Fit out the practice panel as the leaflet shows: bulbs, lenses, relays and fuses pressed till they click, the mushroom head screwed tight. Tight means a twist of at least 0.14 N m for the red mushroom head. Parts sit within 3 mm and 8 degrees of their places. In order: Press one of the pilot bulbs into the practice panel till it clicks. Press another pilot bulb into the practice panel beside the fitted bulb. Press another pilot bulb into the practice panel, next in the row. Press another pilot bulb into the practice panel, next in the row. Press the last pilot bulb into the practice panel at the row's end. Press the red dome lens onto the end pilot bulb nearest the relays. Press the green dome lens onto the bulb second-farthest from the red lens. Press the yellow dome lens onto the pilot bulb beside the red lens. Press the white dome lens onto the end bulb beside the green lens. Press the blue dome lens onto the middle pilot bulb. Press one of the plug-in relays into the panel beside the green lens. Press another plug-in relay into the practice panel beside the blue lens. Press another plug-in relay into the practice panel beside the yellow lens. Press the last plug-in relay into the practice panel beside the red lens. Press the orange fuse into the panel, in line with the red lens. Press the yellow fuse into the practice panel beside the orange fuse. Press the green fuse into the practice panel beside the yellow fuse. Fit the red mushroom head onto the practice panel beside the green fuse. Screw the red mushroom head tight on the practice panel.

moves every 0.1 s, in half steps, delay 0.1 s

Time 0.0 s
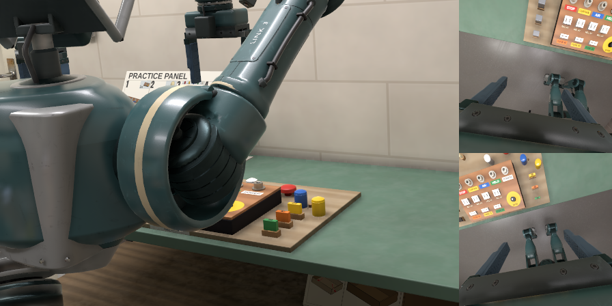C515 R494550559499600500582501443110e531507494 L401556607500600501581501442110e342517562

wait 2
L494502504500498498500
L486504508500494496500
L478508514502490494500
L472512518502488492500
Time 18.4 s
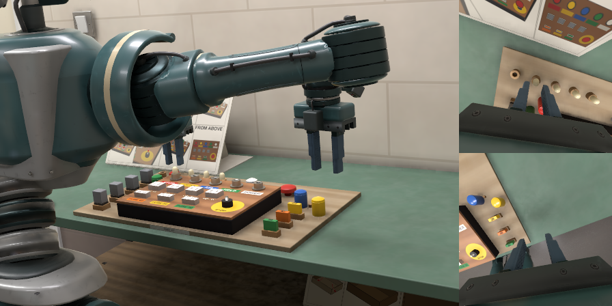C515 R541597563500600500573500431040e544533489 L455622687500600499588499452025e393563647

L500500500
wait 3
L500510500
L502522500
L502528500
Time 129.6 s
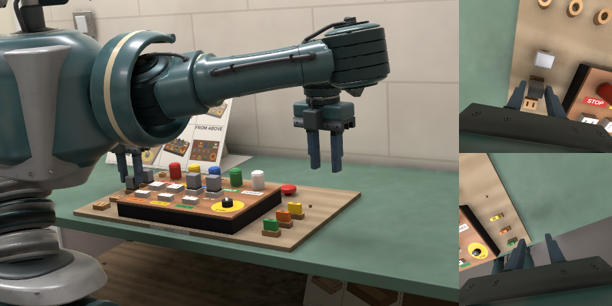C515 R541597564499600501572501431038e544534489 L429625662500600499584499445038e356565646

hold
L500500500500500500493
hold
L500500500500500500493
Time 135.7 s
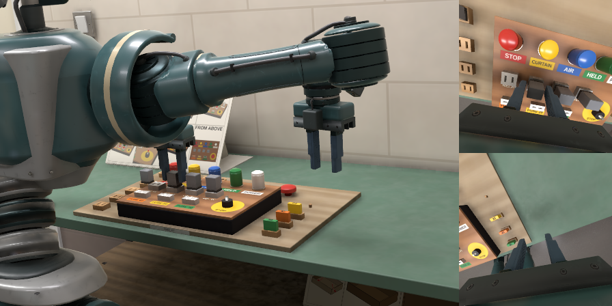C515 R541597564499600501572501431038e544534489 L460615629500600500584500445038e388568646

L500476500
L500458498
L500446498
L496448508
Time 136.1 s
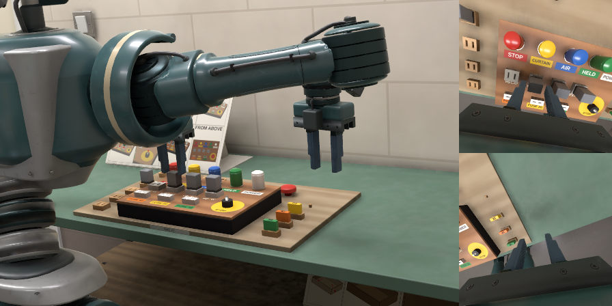C515 R541597564499600501572501431038e544534489 L460609629500600500584500445038e388566647

L488470524
L477494546
L465510568
L457518585
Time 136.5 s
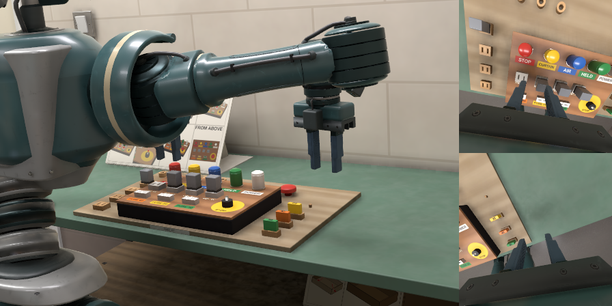C515 R541597564499600501572501431038e544534489 L457604636500600500583500445038e385563648

L455522591
L453524591
L453528589
L455532587
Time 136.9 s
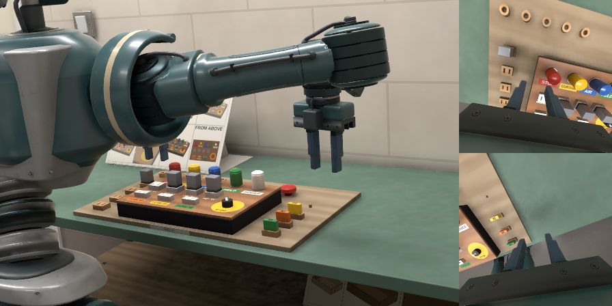C515 R541597564499600501572501431038e544534489 L447609655500600499584499445038e374563649

L457534585e472494500
L463534575
L475528550
L486522528
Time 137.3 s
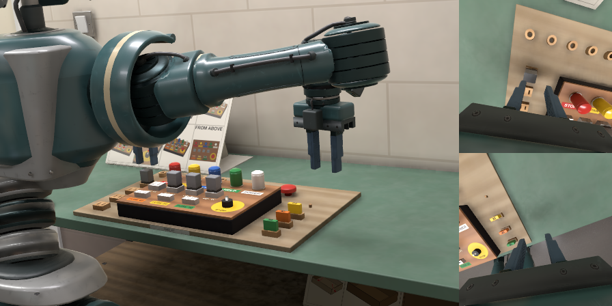C515 R541597564499600501572501431038e544534489 L438616671500600499584499445038e367562649

L494510512
L498504504
hold
hold
hold
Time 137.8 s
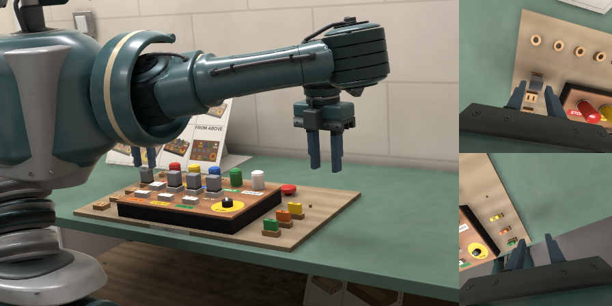C515 R541597564499600501572501431038e544534489 L437618674500600500584499445038e367563648

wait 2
L500510500
L502522500
L502530500
L502530500
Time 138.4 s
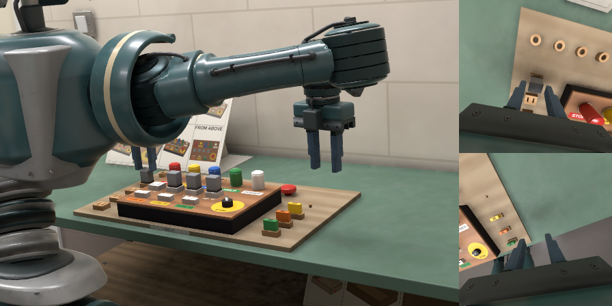C515 R541597564499600501572501431038e544534489 L437620674500600500584499445038e367564648

L500522500
L500512500
hold
hold
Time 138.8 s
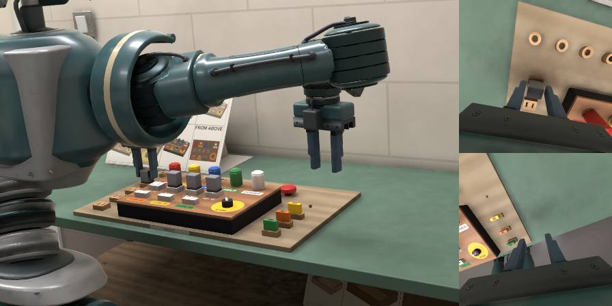C515 R541597564499600501572501431038e544534489 L438625674500600500584499445038e368566648

L498500500500500500493
hold
L500500500500500500493
L500500500500500500493
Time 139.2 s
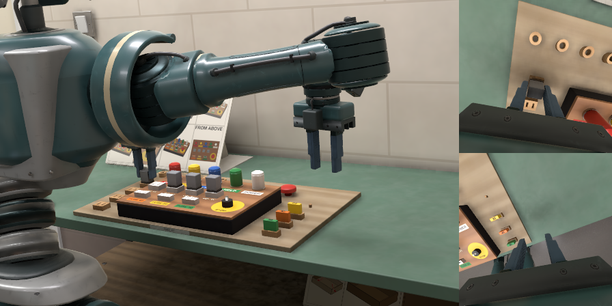C515 R541597564499600501572501431038e544534489 L437625674501600500584499445028e367566648

L500500502500500500493
hold
L500498500500500500493
L500484500
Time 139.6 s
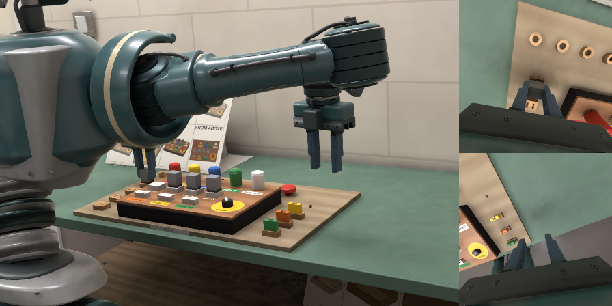C515 R541597564499600501572501431038e544534489 L437625674500600500584499445027e367566648

L500468500
L502450498
L502440492
L508442478
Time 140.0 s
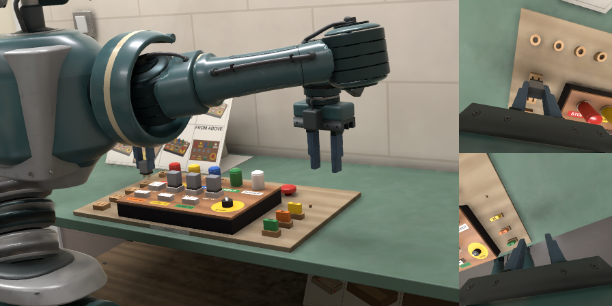C515 R541597564499600501572501431038e544534489 L438617674501600500583499445027e367564648

L513454460
L519470436
L525482416
L527494408e516504500
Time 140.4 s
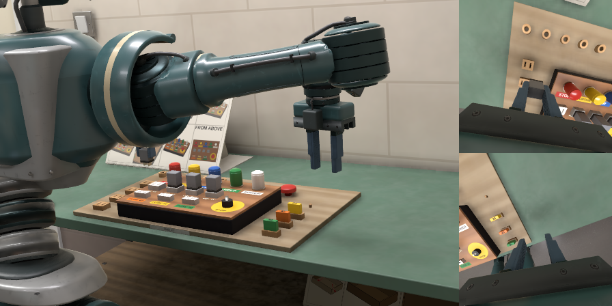C515 R541597564499600501572501431038e544534489 L441608663501600500583500445027e367561649

L527502408e522506500
L527508410e526514498
L525512418e528514498
L517512440e522510498
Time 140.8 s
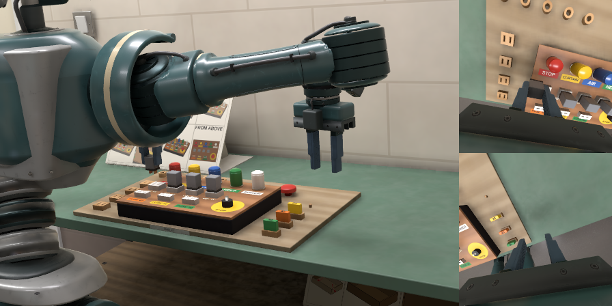C515 R541597564499600501572501431038e544534489 L446609644500600500583500445027e372563649

R500500500 L511508462e516510498
L506504482
L502502494
hold
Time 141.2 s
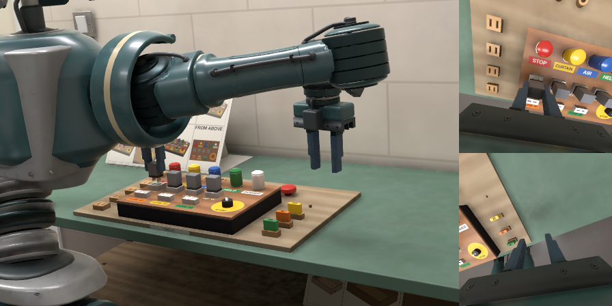C515 R541597564499600501572501431038e544534489 L449611636500600500583500445027e375565648

L500500500
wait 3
L500502500
L500506500
L498510500
L498512500
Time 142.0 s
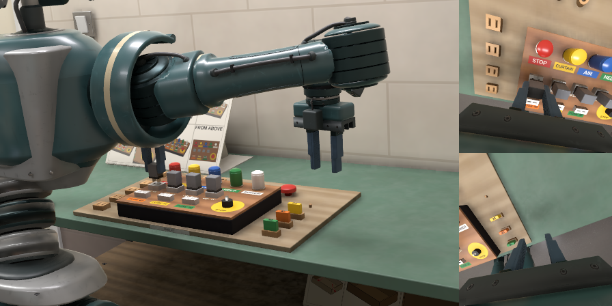C515 R541597564499600501572501431038e544534489 L449612636500600500583500445027e375565648

L500512500
L500510500
L500512500
L500516500
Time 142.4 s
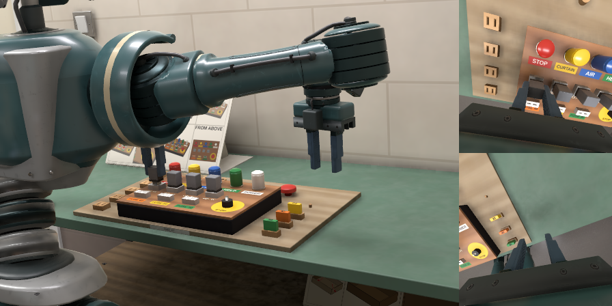C515 R541597564499600501572501431038e544534489 L449613636500600500583500445027e375566648

L500518500
L500520500
L500524500
L500528500
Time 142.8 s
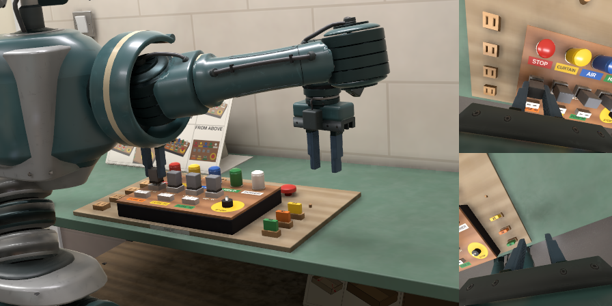C515 R541597564499600501572501431038e544534489 L449614636500600500584500445027e375567648

L500532500
L500502502
L500502500
hold
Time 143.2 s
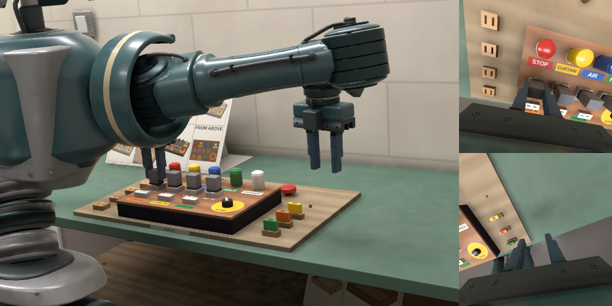C515 R541597564499600501572501431038e544534489 L449615636500600500583500445027e375567647

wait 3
L500498500
L500496500
hold
hold
L500500500
hold
hold
R500502500
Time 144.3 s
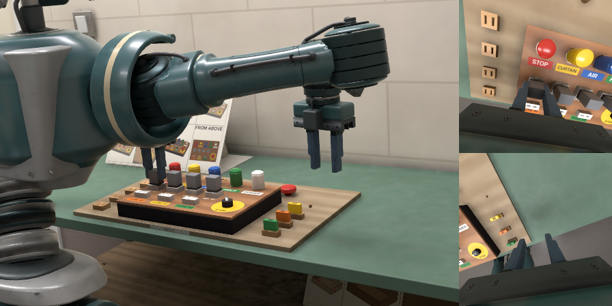C515 R541597564499600501572501431038e544534489 L449615636500600500583500445027e375567647

R496504502 L500500500500500500511
R488510510500498500500
R476520522500494500500 L500492500
R462538535500490500500 L500474500
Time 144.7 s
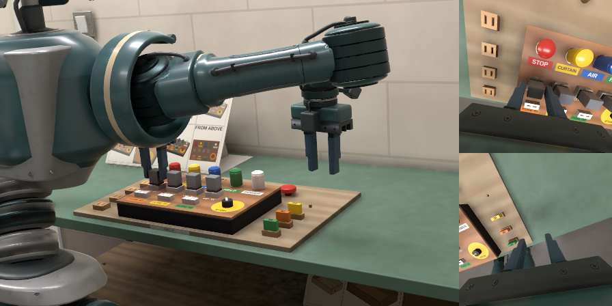C515 R540598565499600501573501431038e544534490 L449615636500600500583500445037e375567647

R453556543500488500500 L498454500
R447564547500488500500 L498434502
R445566549500488500500 L488428506500498500500
R447562547502488500500e503504580 L468438514500496500500e472458510
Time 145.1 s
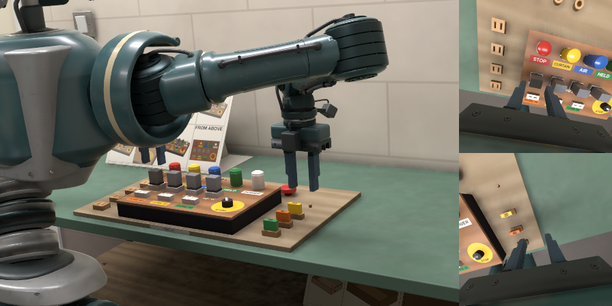C515 R529610575499600500579501438038e546533503 L448604637501600500583500445038e375564649

R453554541502488500500 L444454525500494502500e442452509
R466538530502492500500 L420470537498492500500e416462499
R480524518502496500500 L407482543498492500500
R492512508500498500500 L401490545500492500500
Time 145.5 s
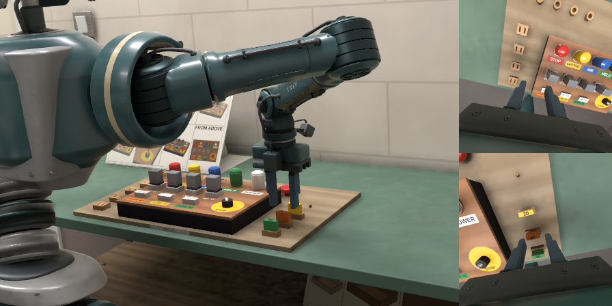C515 R520621582499600501583501444038e546535518 L434595643501600500586499449038e364555650

L399498545500490502500
L399504545500490502500
L401506545500490500500
L405508543500490500500
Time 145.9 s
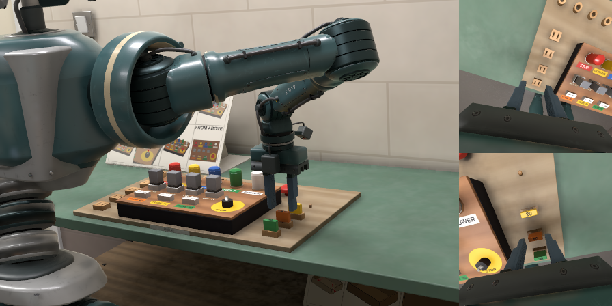C515 R519621583499600500583501444038e546535520 L413595653500600500589500455038e342553644

R498500500 L413510539500492502500
L434508529500494502500
L460506519
L484504508
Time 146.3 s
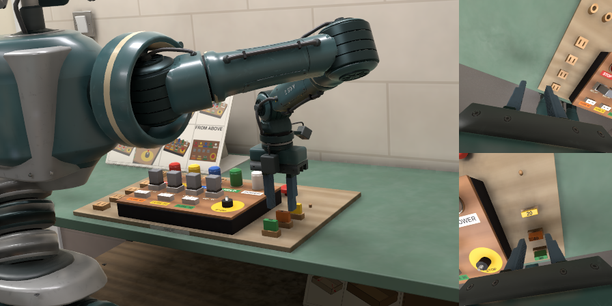C515 R519621583499600501583501444038e546535520 L396596660500600500592500460038e327550635

L496502502
hold
hold
R502510502
R504520502
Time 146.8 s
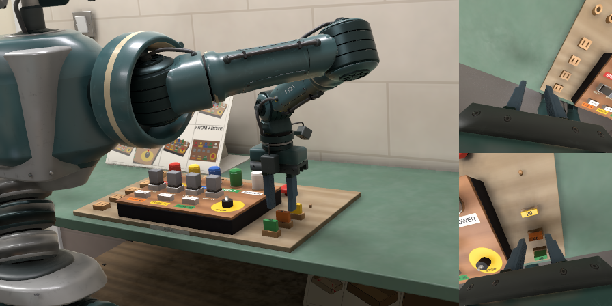C515 R519621583499600501583501444038e546535520 L395597660500600500592500460038e326549634

R504526500
R502524500
R502516500
R500510500
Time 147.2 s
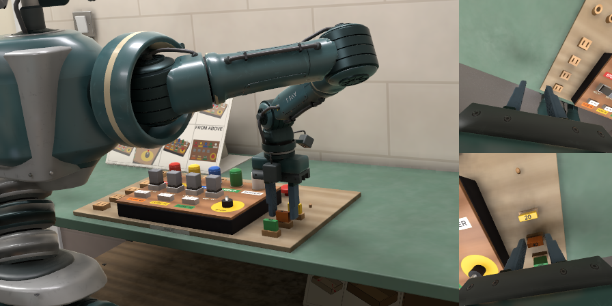C515 R520627583499600500583501444038e546538521 L395597660500600500592500460038e326549634

hold
hold
R500500500502500500493
hold
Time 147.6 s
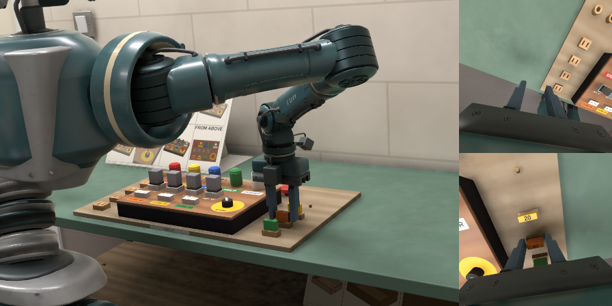C515 R520627583499600501583501444038e546538522 L395597660500600500592500460038e326549634

R500500500500500500493
hold
R500500500500500500493
hold
R500498500500500500493
R500484500
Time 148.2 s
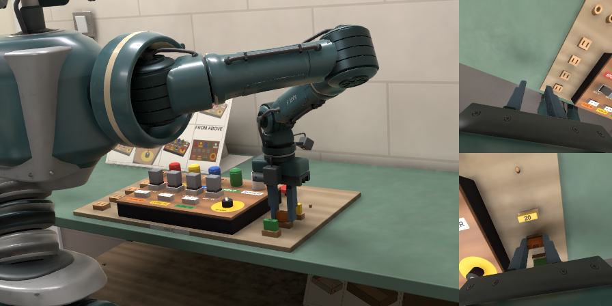C515 R520627583499600501583501444029e546538521 L395597660500600500592500460038e326549634

R500466500
R498446502
R490436506
R468440516
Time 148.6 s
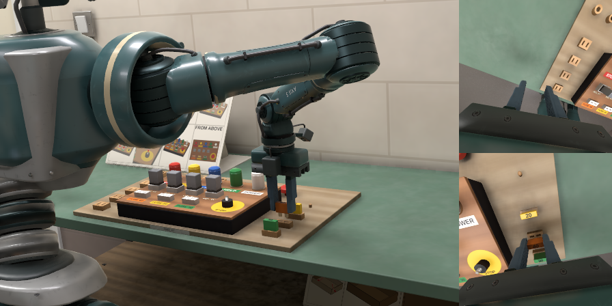C515 R520621583499600501583501444029e546536519 L395597660500600500592500460038e326549634

R446450529e491470540
R427462539e483470566
R415472545
R411482547
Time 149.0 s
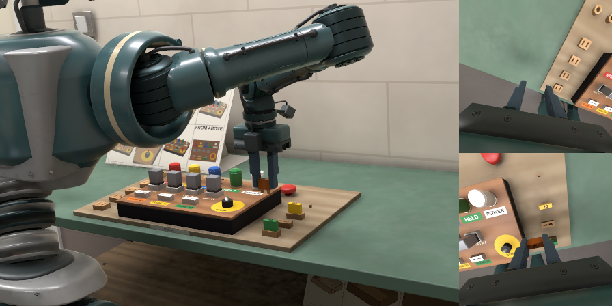C515 R509610589500600501583501445029e544530527 L395597660500600500592500460038e326549634

R409488547
R409494547
R409498549e453496587
R409500549e445496585
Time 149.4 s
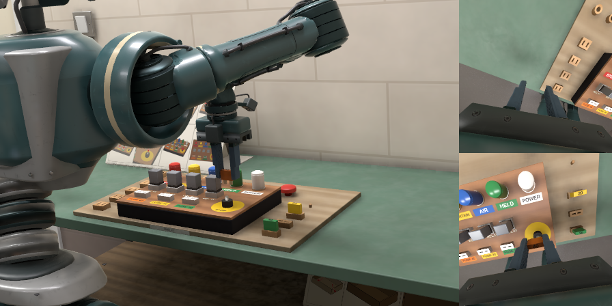C515 R490607599500600501583501445029e537528545 L395597660500600500592500460038e326549634

R407502549502500500500
R407504547
R409506547
R409510547
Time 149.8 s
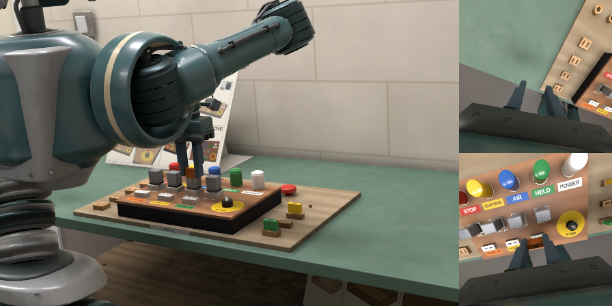C515 R470607609500600501583501444029e524528563 L395597660500600500592500460038e326549634

R411514547
R413516545
R421516541e427514545
R442518529
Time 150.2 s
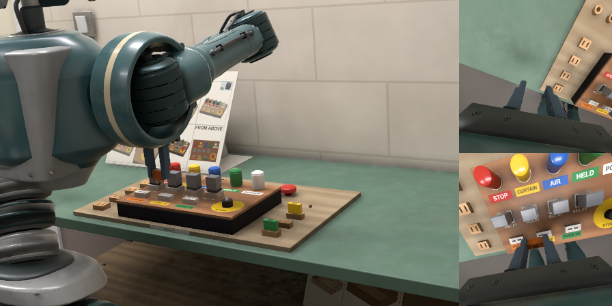C515 R450610619499600500583501444029e508533576 L395597660500600500592500460038e326549634

R468518518
R486512508
R496504504
hold
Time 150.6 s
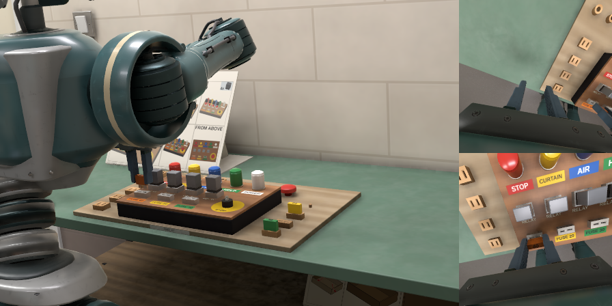C515 R442613623499600501583501444029e500535581 L395597660500600500592500460038e326549634

R500500500
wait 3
R500502500
R498506498
R498510496
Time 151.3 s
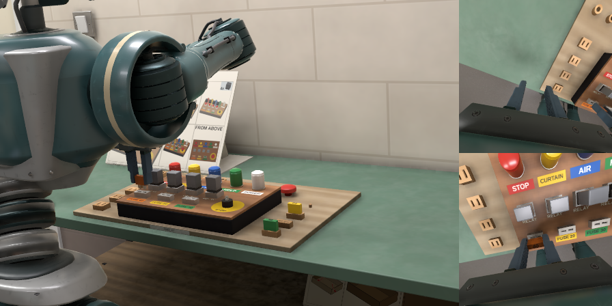C515 R441613623499600501583501444029e500535581 L395597660500600500592500460038e326549634

R498510496
R500510500
R500512500
R500514500
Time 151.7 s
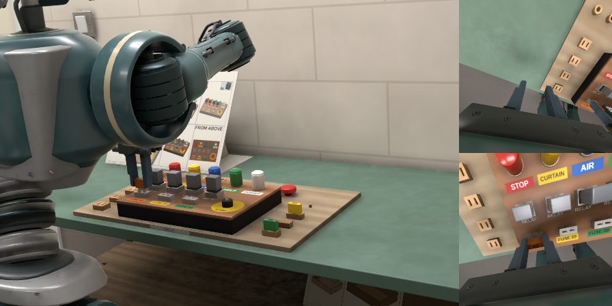C515 R441615623499600501583501444029e499536581 L395597660500600500592500460038e326549634

R500516498
R502518498
R502520498
R502524498
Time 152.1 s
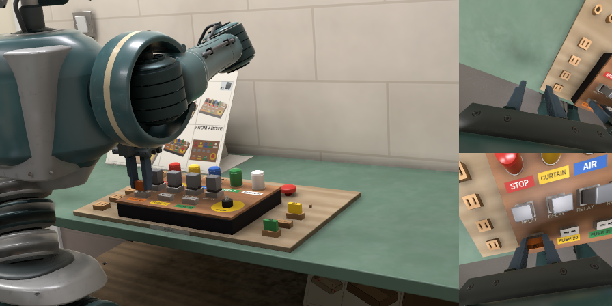C515 R441616623499600501583501444029e499537582 L395596660500600500592500460038e326549634

R502524498
R502526498
R500502502500500500500
R500502500
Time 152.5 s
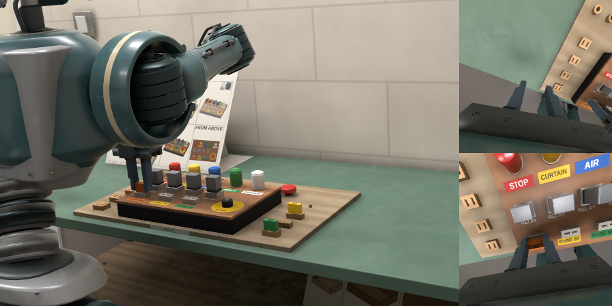C515 R441617623499600501583502444029e499538582 L395596660500600500592500460038e326549634

hold
hold
hold
hold
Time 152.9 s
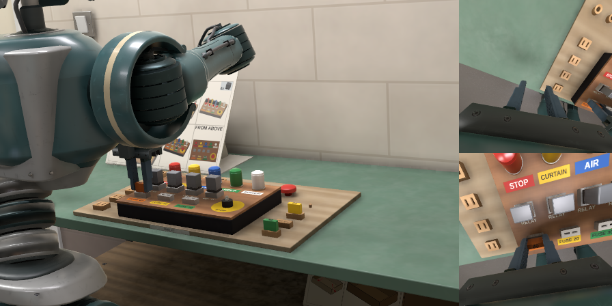C515 R441617623499600501583501444029e499538582 L395597660500600500592500460038e326549634

R500500500
R500498498
hold
R500496498
hold
hold
R500500500
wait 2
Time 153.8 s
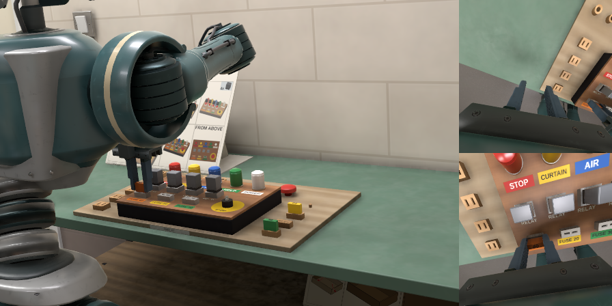C515 R441617623499600502583502444029e499537582 L395597660500600500592500460038e326549634

hold
R500500500500500500512
hold
hold
hold
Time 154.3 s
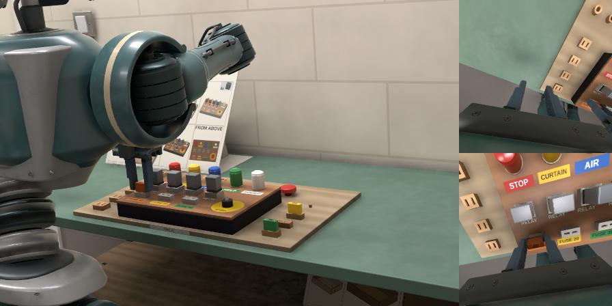C515 R441617623499600501583502444039e499537582 L395597660500600500592500460038e326549634

R500492500
R500474498
R502452498
R502434500
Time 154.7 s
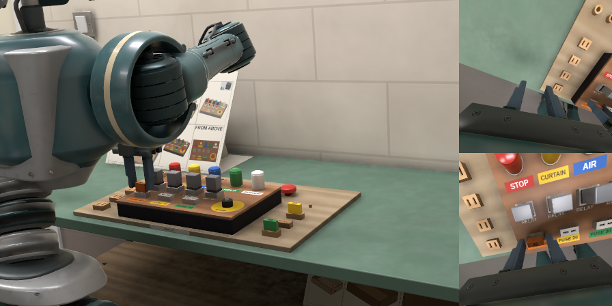C515 R441615623499600501583502444041e500536581 L395597660500600500592500460038e326549634

R510430498
R532444490
R558464481
R584484471
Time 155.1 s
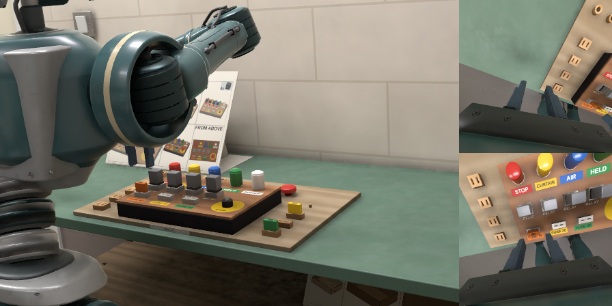C515 R444602622499600502583502445041e504529578 L395597660500600500592500460038e326549634

R598498465
R602510463
R604518465e571502437
R602524465498500500500e565506435
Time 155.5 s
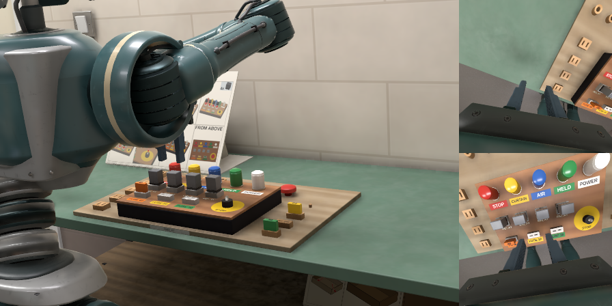C515 R464600615499600502583502445041e520527567 L395597660500600500592500460038e326549634

R602526465e559510433
R600528465e553516433
R600528465e549512429
R602532463
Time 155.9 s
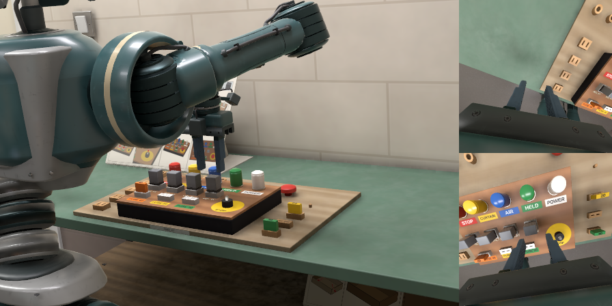C515 R485606608499600502583502445041e533529552 L395597660500600500592500460038e326549634

R600532465498500498500
R600534465
R598536467498500500500
R594538467
